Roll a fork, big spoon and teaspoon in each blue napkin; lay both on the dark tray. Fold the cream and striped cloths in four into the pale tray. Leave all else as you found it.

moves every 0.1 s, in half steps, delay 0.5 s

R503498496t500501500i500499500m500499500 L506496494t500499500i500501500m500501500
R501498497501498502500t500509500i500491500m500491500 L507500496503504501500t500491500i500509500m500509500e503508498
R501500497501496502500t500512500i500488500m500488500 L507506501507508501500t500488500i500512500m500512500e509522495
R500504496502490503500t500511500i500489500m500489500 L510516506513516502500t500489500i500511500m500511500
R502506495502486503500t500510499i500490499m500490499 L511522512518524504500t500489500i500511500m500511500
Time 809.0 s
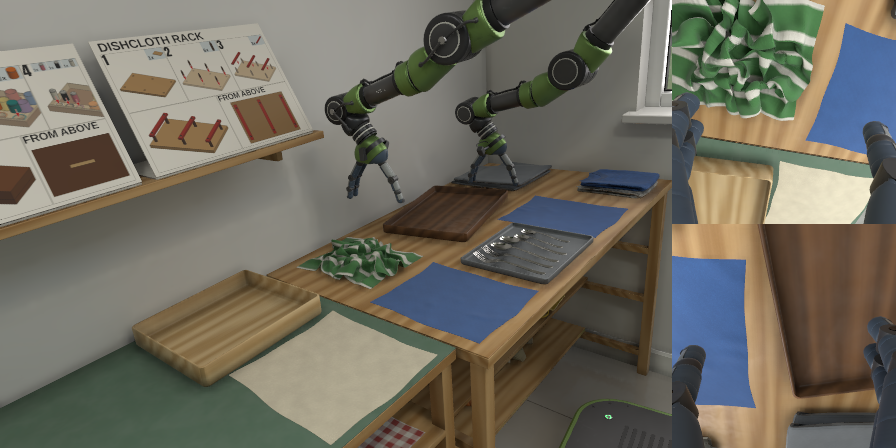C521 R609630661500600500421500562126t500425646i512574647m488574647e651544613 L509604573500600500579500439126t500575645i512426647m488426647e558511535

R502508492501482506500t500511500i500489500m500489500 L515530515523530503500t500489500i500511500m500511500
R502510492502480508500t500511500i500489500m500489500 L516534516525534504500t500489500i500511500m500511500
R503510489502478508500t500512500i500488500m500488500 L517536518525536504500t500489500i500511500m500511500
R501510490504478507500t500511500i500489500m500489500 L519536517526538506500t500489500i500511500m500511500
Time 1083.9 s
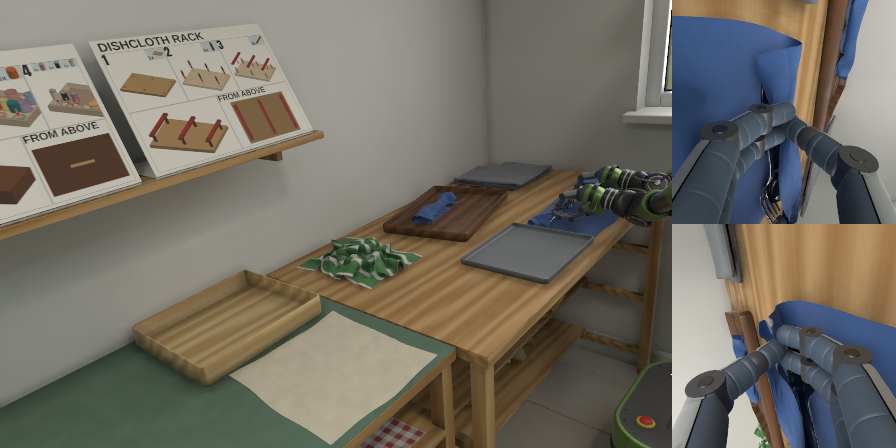C521 R674647653439548563534588466000t500493644i512503646m488503647e783586601 L647649622438547563467412534000t500505645i512500646m488495648e684587512

Rt500499500i500501500m500501500
hold
hold
Lt500500501
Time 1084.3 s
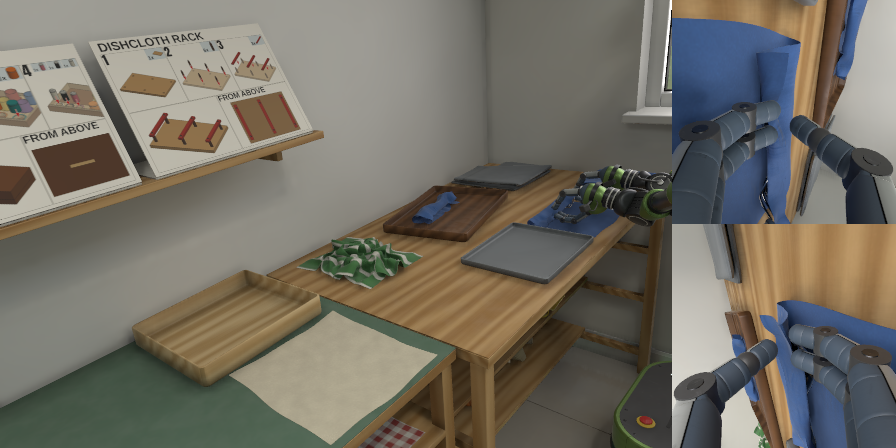C521 R676647652439548562534588466013t500484645i512515646m488514646e785585601 L647648622438547563467412534012t500515645i512487646m488486646e684587511

hold
hold
hold
R509496491498500497500t500491500i500509500m500509500 L507496492498500497500t500508500i500491500m500491501
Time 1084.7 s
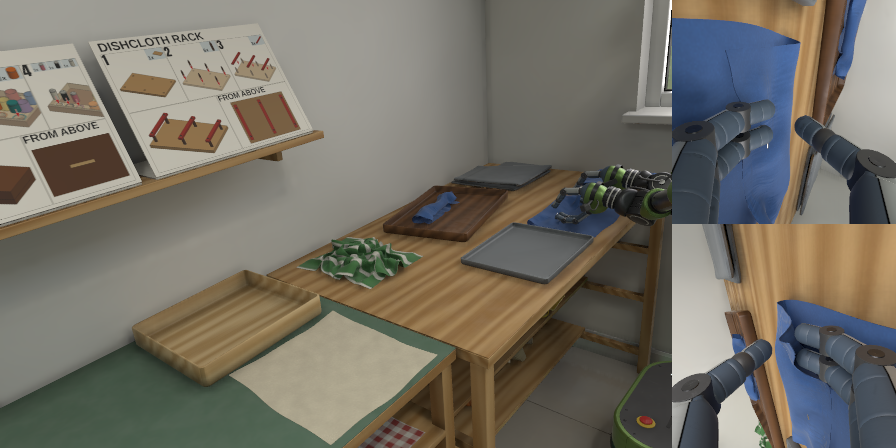C521 R676647652439548562534587465018t500482645i512517647m488517646e786585602 L648648622438547563467412534016t500517645i512484647m488484646e684587511

R517492481494500494500t500488500i500512500m500512500 L514490483494500494500t500513500i500487500m500487501
R528486468490500490500 L520484470489500488500
R534482463488500486500 L525480463484502484500m500493500
R534480463482500480500 L524478461479502479500
R531478465477500476500 L522478462475500475500
R525478470472500474500 L518478467473500472500
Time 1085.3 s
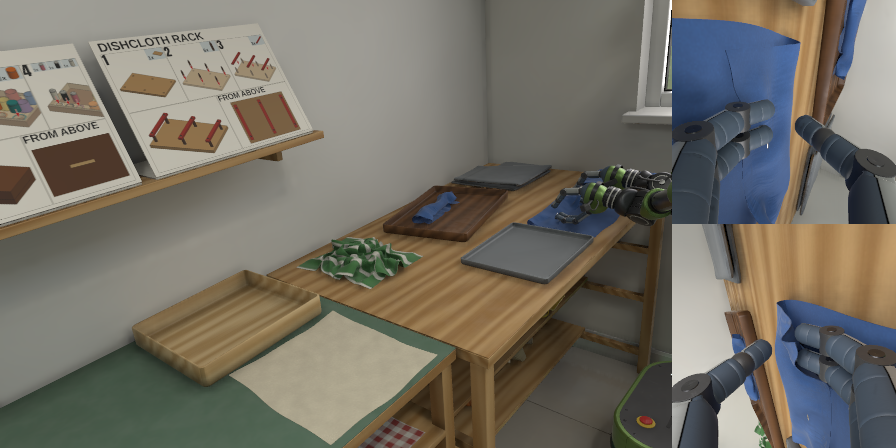C521 R676647652439549562534587465021t500480645i512519647m488518646e786585602 L648648621438547563467412534019t500519646i512483647m488483646e684587511

R521480472470500471500 L516478471470500471500
R519482476470500471500 L512480473470500471500
R517484477470500471500 L511482475470500471500
R516488480470500471500 L510486476470500471500
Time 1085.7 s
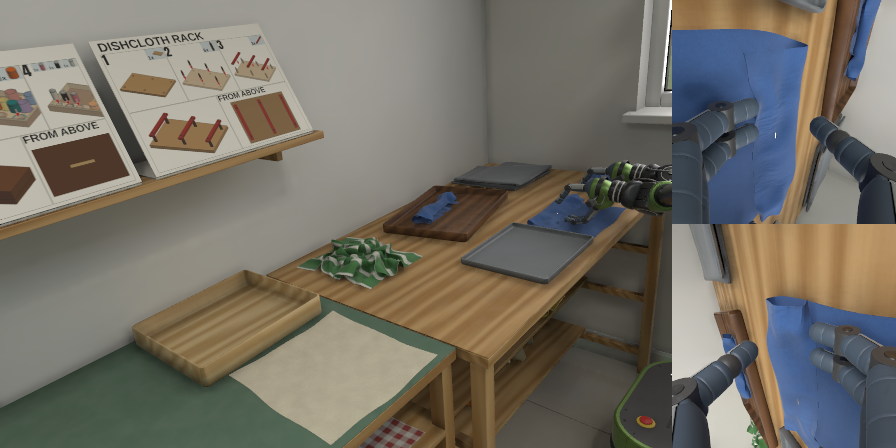C521 R681645647443557559540582460042t500470645i512529647m488529646e794583603 L651645616442557559460418541042t500530646i512472647m488471647e682585503

R513490482467500470500 L509488479470502471500
R510492485467500470500 L507492480470502471500
R510494485467500470500 L506496483470502471500
R510498485470498471500 L507498484469500469500
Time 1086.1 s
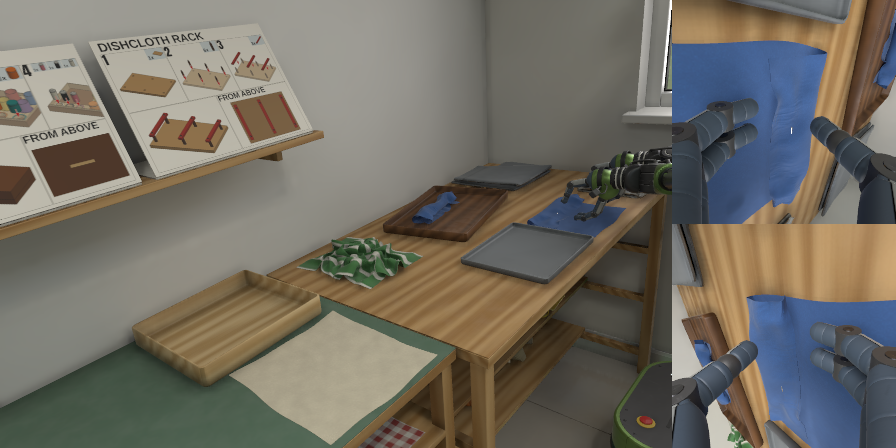C521 R685642642453573549551568448042t500470645i512529647m488529646e800580604 L654642611453574548448432552042t500530646i512471647m488471647e681582495

R510500485469498469500 L506498485469500469500
R508500486469498469500 L507498487469500469500
R505498488467500470500 L505498488470502471500
R506498490470500471500 L506498490471502473500
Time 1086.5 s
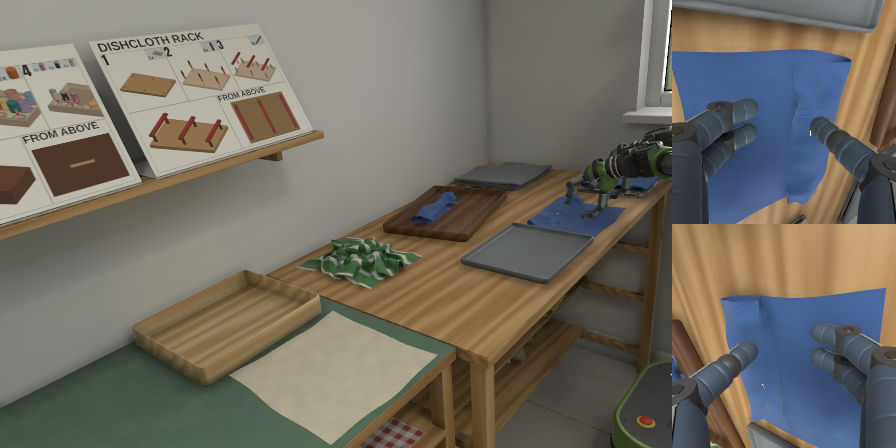C521 R688641639466587535561549437042t500470645i512529647m488529646e801580602 L656641607466587535439451562042t500530646i512471647m488471647e684582493

R502498492472500474500 L504498491472502474500
R503498494477500479500 L503498494476500477500
R502498495481500483500 L502498495481500483500
L503498496489500488500
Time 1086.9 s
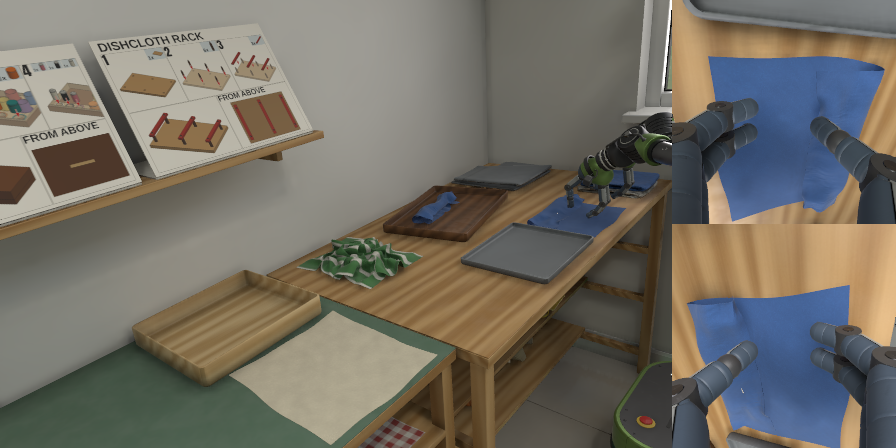C521 R690641636481596520567527431042t500470645i512529647m488529646e796582599 L657641605481596520432473568042t500530646i512471647m488471647e688583496

R501498497494500494500
hold
R502500499
hold
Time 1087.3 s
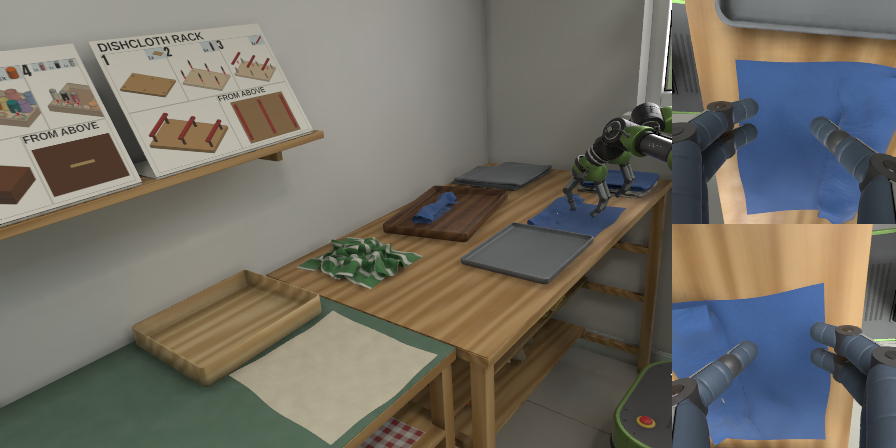C521 R691641635496600504570506429042t500470645i512529647m488529646e789584598 L658641603496600505430494571042t500530646i512471647m488471647e689585503

L500500500
hold
R502500499t500503500i500497500m500498500 Lt500499500m500501500
R502504499t500505499i500496499m500496499 L502506499t500494498i500504499m500504499
